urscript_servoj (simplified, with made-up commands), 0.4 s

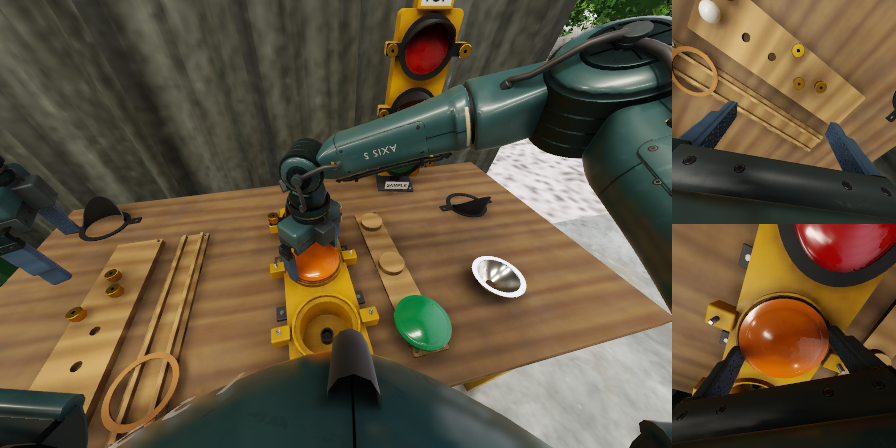R joints 110 0 -114 91 -68 67 30, 398 64 934, 0 1 -100, 79 -61 -1, 103. L joints 102 94 -84 116 98 -106 -30, 319 448 1030, 0 -1 -100, 79 61 -1, 110. Torso joints 375. Base. Head 3 44. Camera 111 4 1307, 72 4 -69, 5 -100 0
right: servoj([1.9275, 0.0035, -1.9862, 1.5942, -1.1872, 1.1711, 0.5225])
right: rq_move(16)
left: servoj([1.7755, 1.6471, -1.4653, 2.0159, 1.7023, -1.8540, -0.5211])
left: rq_move(0)
set_torso([0.375])
set_base([0.000, 0.000, 0.0000])
set_head([0.0529, 0.7665])

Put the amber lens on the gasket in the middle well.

right: rq_move(0)
set_head([0.0525, 0.7655])
